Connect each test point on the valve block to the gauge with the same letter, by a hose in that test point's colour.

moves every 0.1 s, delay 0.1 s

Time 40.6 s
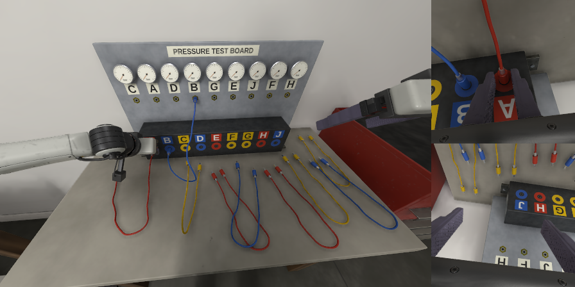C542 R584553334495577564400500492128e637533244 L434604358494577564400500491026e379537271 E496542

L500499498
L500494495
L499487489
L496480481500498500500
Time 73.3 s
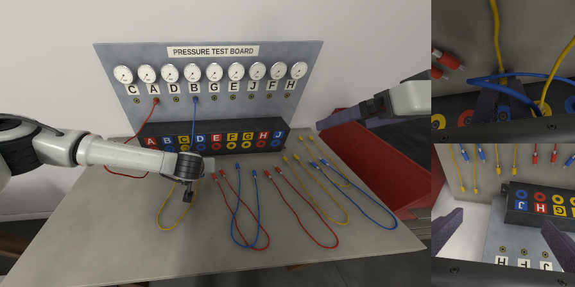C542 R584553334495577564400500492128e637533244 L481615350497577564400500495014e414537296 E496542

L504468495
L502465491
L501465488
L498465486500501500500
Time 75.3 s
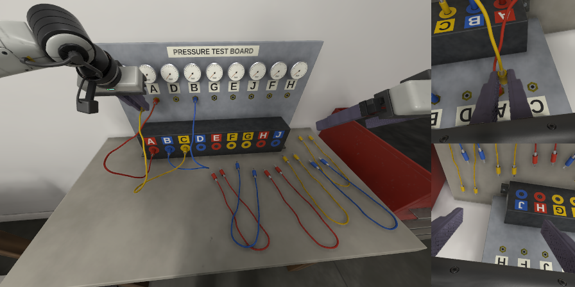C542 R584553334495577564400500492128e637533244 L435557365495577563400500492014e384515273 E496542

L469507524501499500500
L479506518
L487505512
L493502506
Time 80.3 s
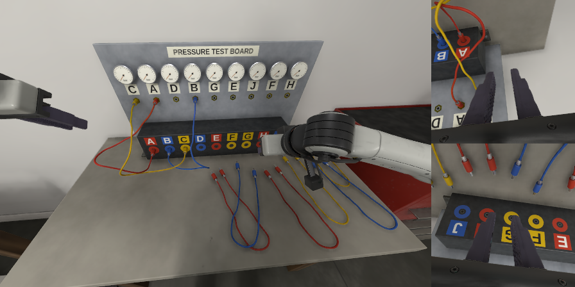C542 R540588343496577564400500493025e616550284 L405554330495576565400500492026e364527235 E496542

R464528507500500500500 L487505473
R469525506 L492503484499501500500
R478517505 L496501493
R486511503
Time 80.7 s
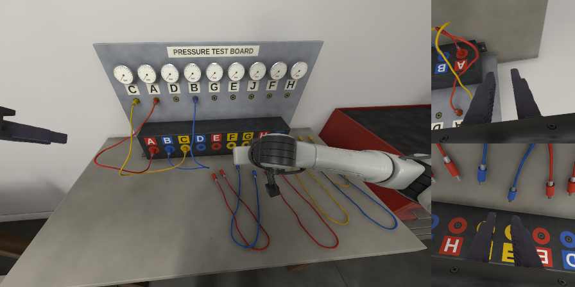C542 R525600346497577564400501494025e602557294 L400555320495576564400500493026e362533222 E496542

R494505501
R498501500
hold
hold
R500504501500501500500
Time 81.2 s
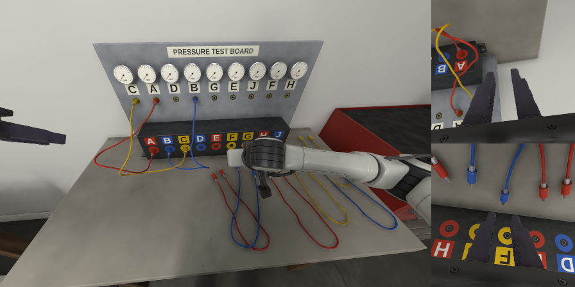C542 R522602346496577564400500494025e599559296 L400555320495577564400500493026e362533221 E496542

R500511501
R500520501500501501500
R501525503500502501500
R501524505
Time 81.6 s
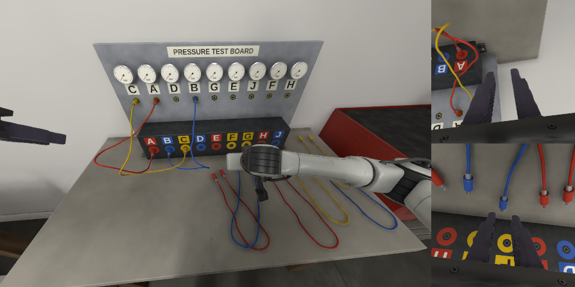C542 R522608347497577564400500496025e598561295 L400555320495577564400500493026e362533221 E496542

R499520506
R499516507
R500513507
R500508504
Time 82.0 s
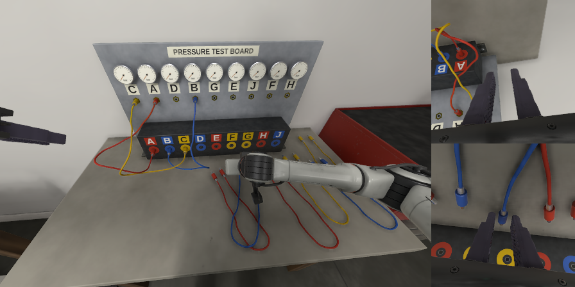C542 R522616350498577564400500497025e598565294 L400555320495577564400500493026e362533221 E496542

R500504501
R500502500
hold
hold
R500501500500500500474
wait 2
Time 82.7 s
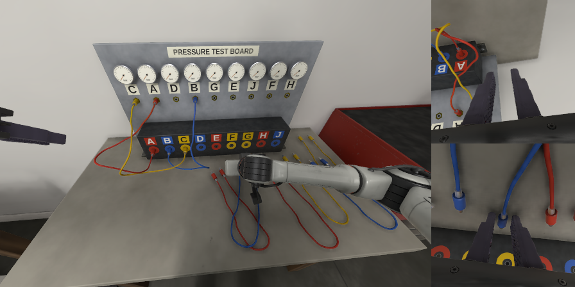C542 R522618351498576564400500496025e598566294 L400555320495577564400500493026e362533221 E496542

hold
hold
hold
hold
hold
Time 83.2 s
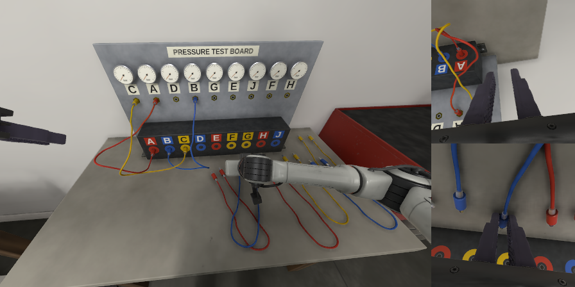C542 R522618351498576564400500497014e598566294 L400555320495577564400500493026e362533221 E496542

R496497501
R491491502
R484481504500499500500
R476475505
R466476508500498500500
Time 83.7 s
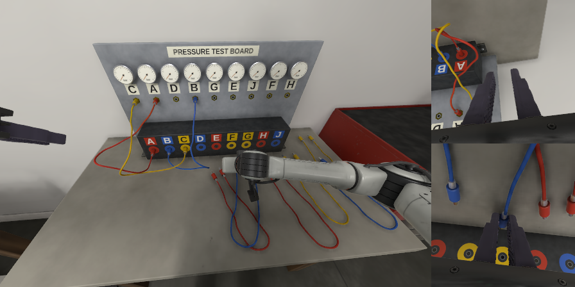C542 R518614351497577564400500496014e594564296 L400555320495577564400500493026e362533221 E496542

R459480509 L500501500
R456486509500498500500
R455491508e459499511
R459496505501498501500e462502507
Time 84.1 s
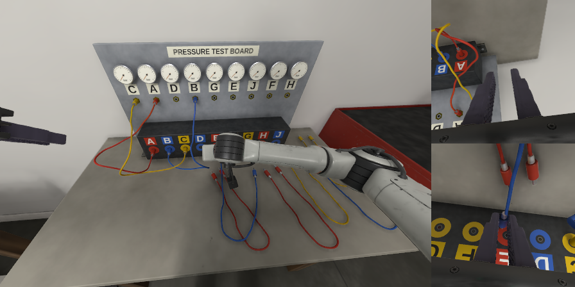C542 R502605355496577564400500493014e579561303 L400556320495577564400500493026e362533221 E496542

R464500502
R474501500
R484500500500500500500e485494503
R493500500e493494502
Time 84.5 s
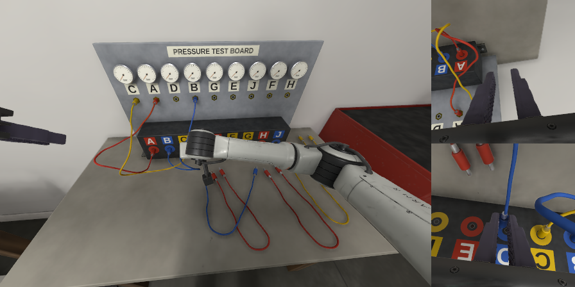C542 R486604356494577564400500492014e564561306 L400555320495577564400500493026e362533221 E496542

R498501500
L500500500
hold
hold
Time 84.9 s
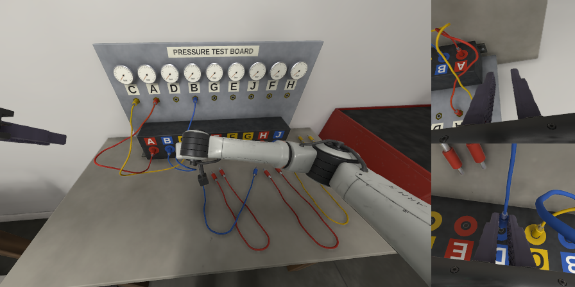C542 R484605356495577564400500492014e562560306 L400556320495577564400500493026e362533221 E496542

R500500504
R500501509
R499501511
R499500512
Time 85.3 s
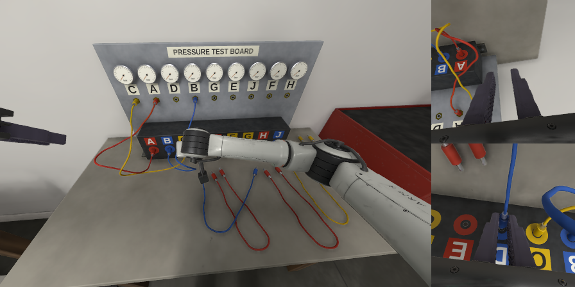C542 R484605359495577564400500492014e562559306 L400556320495577564400500493026e362533221 E496542

R499499512
R499500516
R499500516
R500500518502500500500
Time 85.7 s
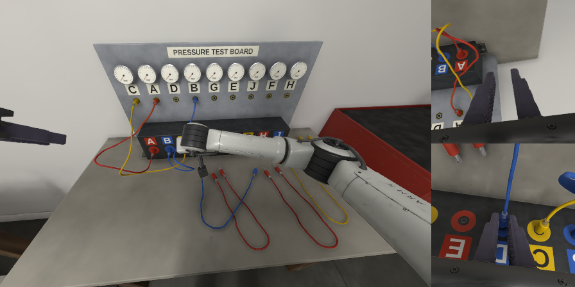C542 R483605362495578562400500492014e561558307 L400555320495577564400500493026e362533222 E496542

R500500520
R500500519
hold
R500499519
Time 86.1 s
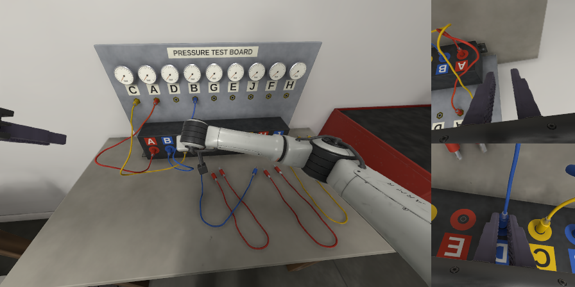C542 R483605364495579561400500491014e559558308 L400555320495576564400500493026e362534222 E496542

hold
hold
R500500513
R500500508
R501500504
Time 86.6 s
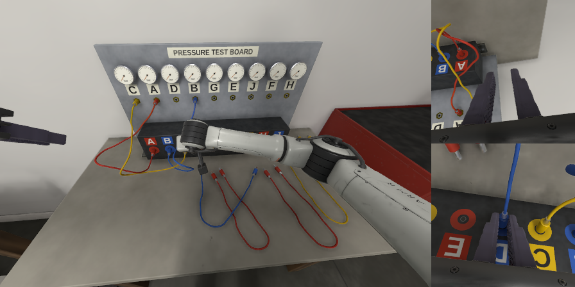C542 R483605363495578562400500492014e560558307 L400555320495577564400500493026e362533222 E496542

R501500500
hold
hold
hold
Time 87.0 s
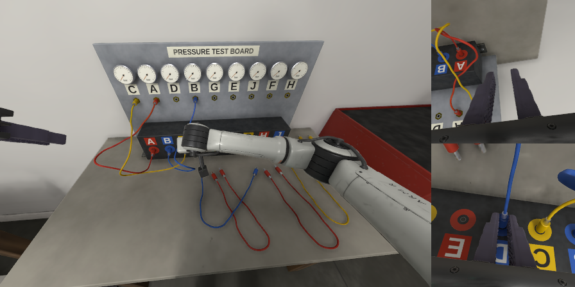C542 R484605362494577564400500491014e561558307 L400556320495577564400500493026e362533221 E496542

hold
R501500500501501500512
hold
hold
R500500499
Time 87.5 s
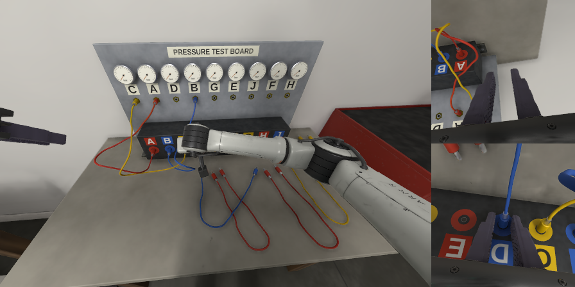C542 R484605363495577564400500492026e561558307 L400556320495577564400500493026e362533221 E496542

R499500499
R499496496
R500491493
R502484488
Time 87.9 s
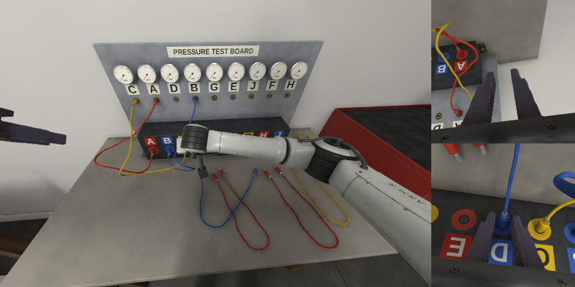C542 R484604361495576564400500492026e561558307 L400556320495577564400500493026e362533221 E496542

R504477482
R507471476e507482504
R510468473e509469506
R511465474e509466505
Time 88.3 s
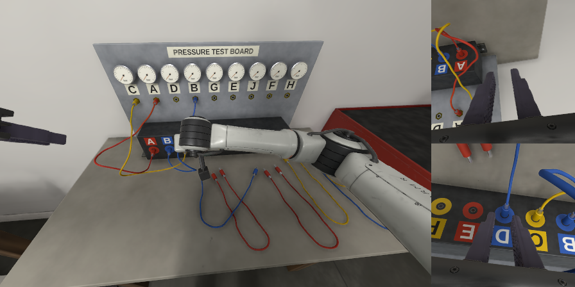C542 R486593353494576565400499492026e563553308 L400556320495577564400500493026e362533221 E496542

R511463476499500499500e509463504
R510464479e506463503
R509469482e505467500
R506477487e503474499
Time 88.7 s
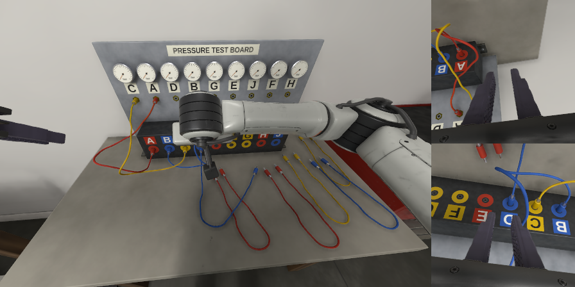C542 R490576343495576564400500492026e567537310 L400555320495577564400500493026e362533221 E496542

R504488492e502484499
R501495497e500491499
Re500497500
R500500500
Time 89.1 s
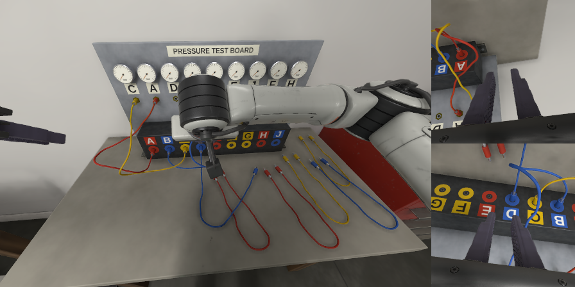C542 R492571340495577564400500492026e569529309 L400555320495577564400500493026e362533221 E496542

hold
hold
hold
R506498500
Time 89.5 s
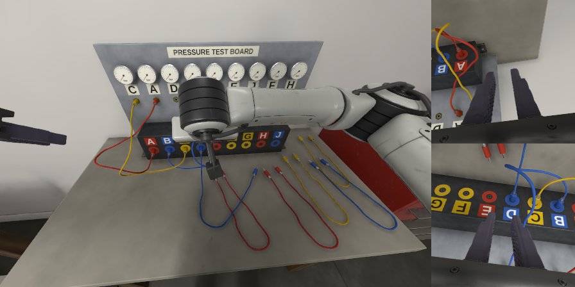C542 R492572340495577564400500492026e569530309 L400556320495577564400500493026e362533221 E496542

R514496499
R526492498e528486494
R537489498e539481489
R546487497e546489485
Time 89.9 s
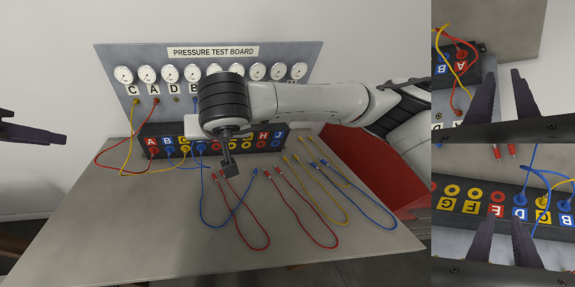C542 R500570339495576564400500492026e575528308 L400556320495577564400500493026e362534221 E496542

R549487496
R550485497
R551485497
R551486497
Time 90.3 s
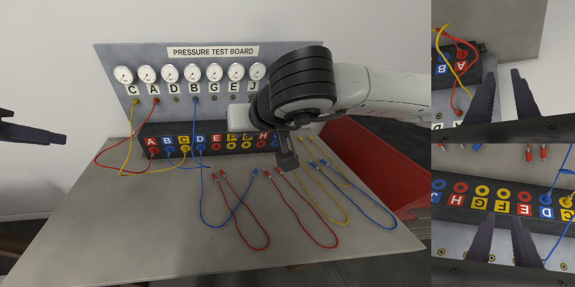C542 R521564338494576564400500492026e596525300 L400556320495577564400500493026e362533221 E496542

R551486497
R551487497
R551489497
R551491496
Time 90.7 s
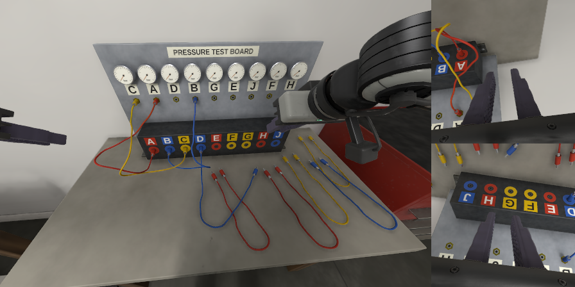C542 R544558337494577564400500492026e617526284 L400556320495577564400500493026e362533221 E496542

R552494497
R552496497
R552498497
R549501497
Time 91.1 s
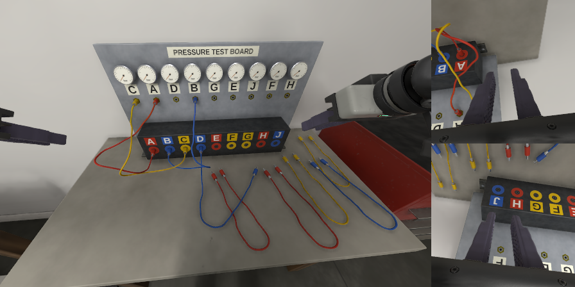C542 R567555335494577564400499492026e631530263 L400556320495577564400500493026e362533221 E496542

R543502497
R531503498
R519502499
R509501500
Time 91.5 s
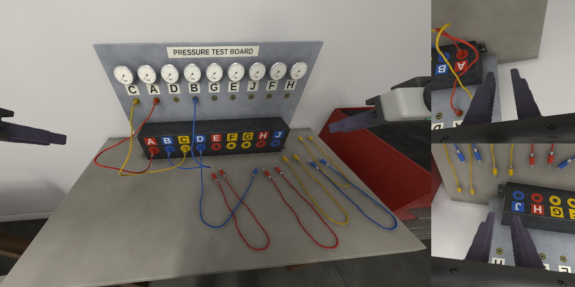C542 R583556334494576564400500492026e637533244 L400556320495577564400500493026e362533221 E496542

R502500500
hold
hold
B500500501
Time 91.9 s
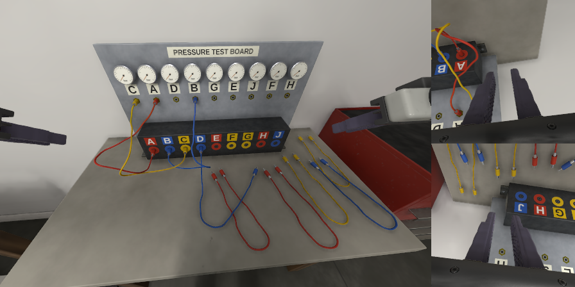C542 R585556334495577564400500492026e637533242 L400556320495577564400500493026e362533221 E496542

B500500511
B500500528
L499500499 B500500545
R498500501 B500500554
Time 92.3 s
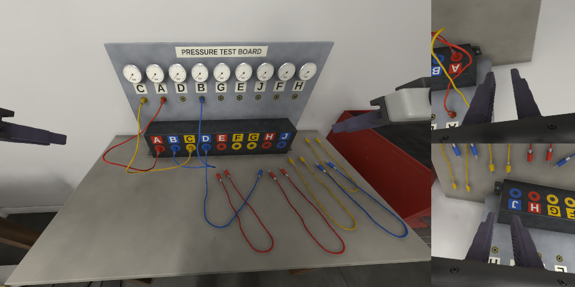C542 R584556334495577564400500492026e638533240 L400556320495577564400500493026e362533224 E496542

L499500499 B500500554
B500500545
B500500528
R501500499 L501500501
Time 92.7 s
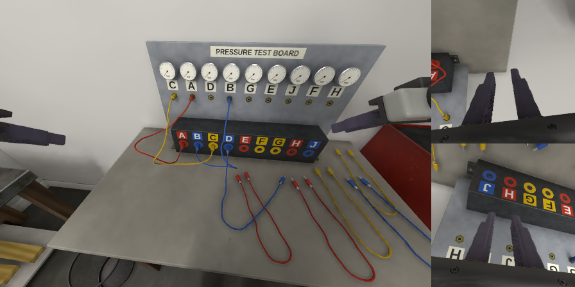C542 R584556334495577564400500492026e638533241 L400556320495577564400500493026e363534222 E496542

R502500499
L501500501
hold
hold
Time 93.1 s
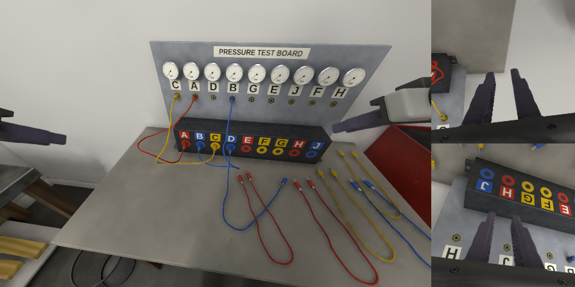C542 R584556334495577564400500492026e637533242 L400556320495577564400500493026e362533221 E496542

hold
hold
R499502500500502500500
R498504500500504500500
R497508500499508500500
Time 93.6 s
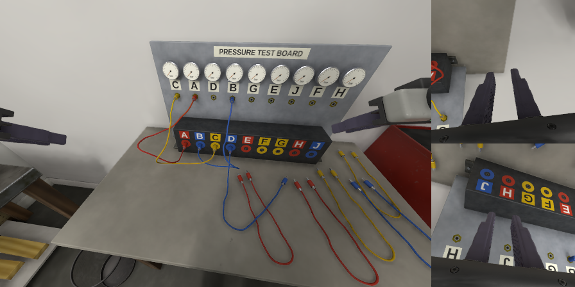C542 R584557334496577564400500494026e637533242 L400556320495577564400500493026e362533221 E496542

R497512499499512500500
R495516499499515500500
R494518498499516500500
R493519498499517501500
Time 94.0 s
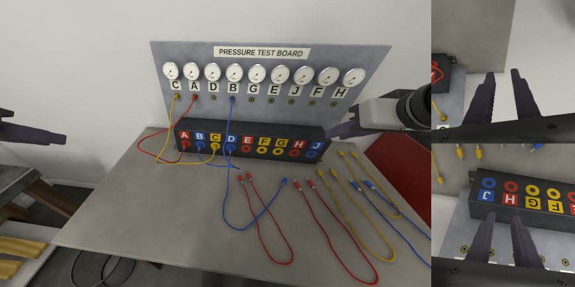C542 R582562334508578563401500513026e636533249 L400556320495577564400500493026e362533221 E496542

R492520498499517501500
R490523498499517500500
R489525497500517500500
R486529497500517500500
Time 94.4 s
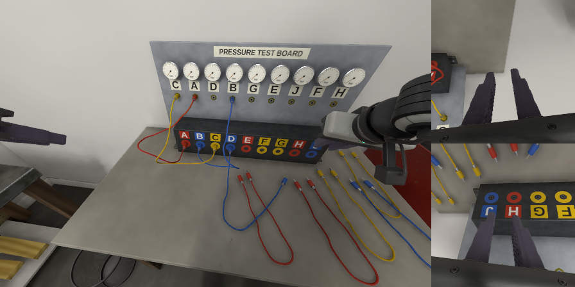C542 R579572333523578558407500538026e631534263 L400556320495577564400500493026e362533221 E496542

R484533497500516500500
R480538497500514500500e474514538
R478541496501511500500e472509534
R478539496501508499500e475501530
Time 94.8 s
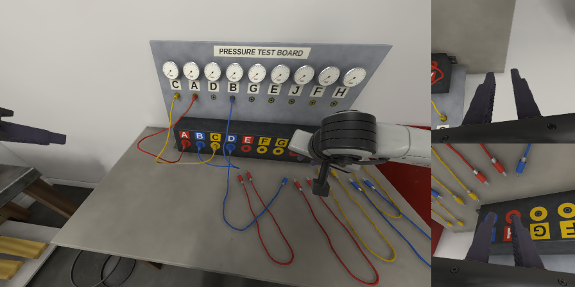C542 R571587331536578551418500558026e621539280 L400555320495577564400500493026e362533221 E496542

R480534497501506500500e476499525
R486525498501504500500e483501517
R492515499e490500509
R496506499e494499504
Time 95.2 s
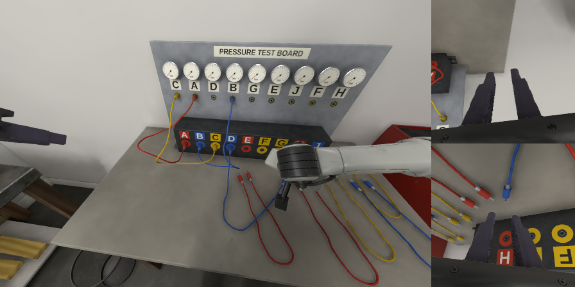C542 R564601330542576549423500564026e611540291 L400556320495577564400500493026e362533221 E496542

hold
R500500500
hold
R500501500
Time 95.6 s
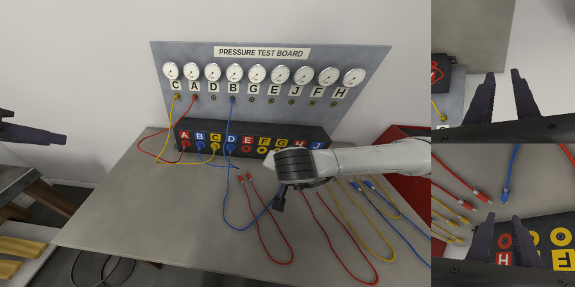C542 R563602330541577549423500564026e609540292 L400556320495577564400500493026e362533221 E496542

R500505500500501500500
R501511501e498498502
R501519502e497496503
R502525503500501500500
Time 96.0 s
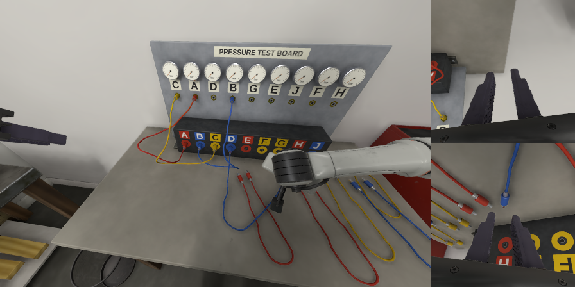C542 R563605330542576549424500565026e609540293 L400556320495577564400500493026e362533221 E496542

R503525504
R504521505
R505516505
R505513505
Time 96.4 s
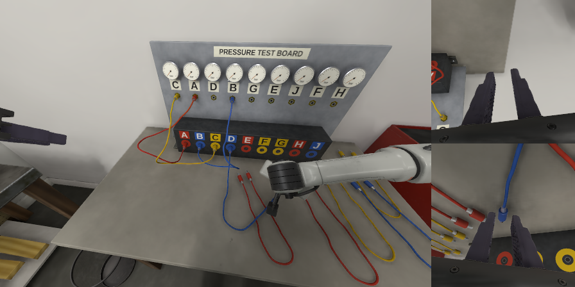C542 R565615332542576549425500566026e608543293 L400556320495577564400500493026e362533221 E496542

R503509503
R501505501
hold
R500503500
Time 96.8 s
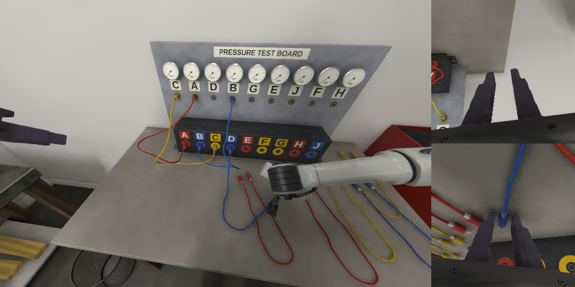C542 R566618334542576549425500566026e609544293 L400556320495577564400500493026e362533221 E496542

R500503500499499501474
hold
hold
R500503500500500500500
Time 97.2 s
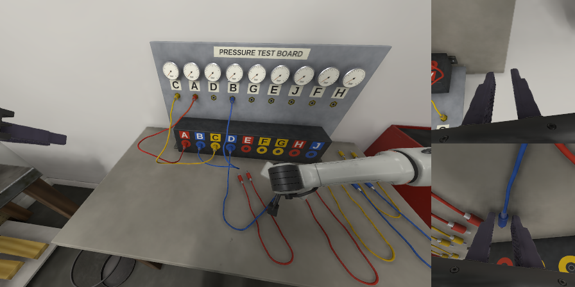C542 R566618334542577549424500565026e609544292 L400556320495577564400500493026e362533221 E496542

hold
hold
hold
hold
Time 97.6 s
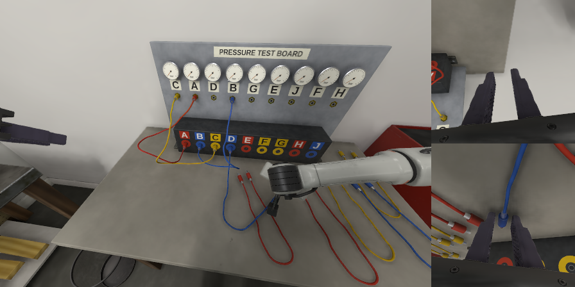C542 R566618333542576549424500565017e609544293 L400556320495577564400500493026e362533221 E496542

hold
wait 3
R497497502500499501500
R493490503500497501500
R489476505500495500500
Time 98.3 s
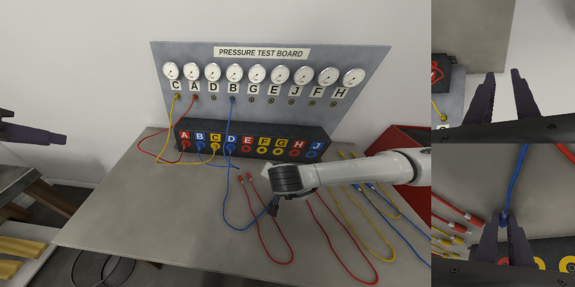C542 R566618333542577549424500565014e609544292 L400556320495577564400500493026e362533221 E496542

R484464507500494500500
R479458509500493500500
R475457510500491500500
R472457511500491499500
